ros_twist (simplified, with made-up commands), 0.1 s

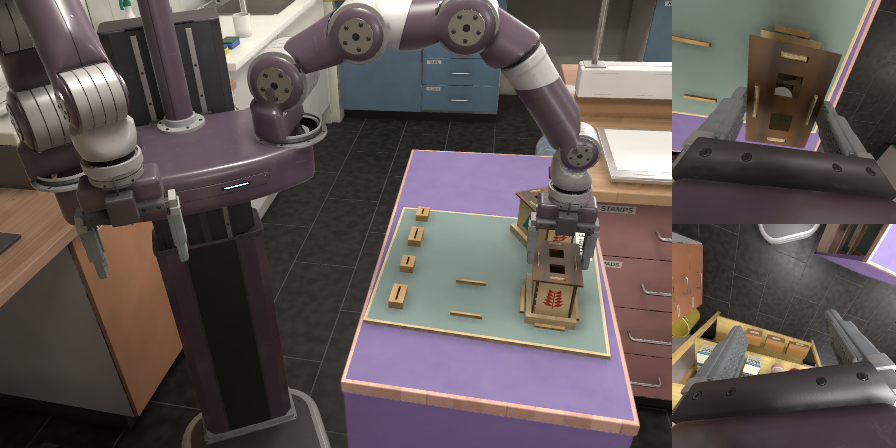R 339 -80 333, 0 0 -100, 0 100 0, 94. L 298 609 119, 0 0 -100, 53 85 0, 83. Base. Camera 1014 25 773, -81 20 -55, 28 96 -7

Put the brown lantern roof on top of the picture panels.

right_twist: {linear: {x: 0.004, y: 0.006, z: -0.001}, angular: {x: 0.00, y: 0.00, z: 0.00}}
right_gripper: {position: 0.094}
left_twist: {linear: {x: 0.003, y: 0.006, z: 0.050}, angular: {x: 0.00, y: 0.00, z: 0.00}}
left_gripper: {position: 0.073}
cmd_vel: {linear: {x: 0.000, y: 0.000}, angular: {z: 0.00}}
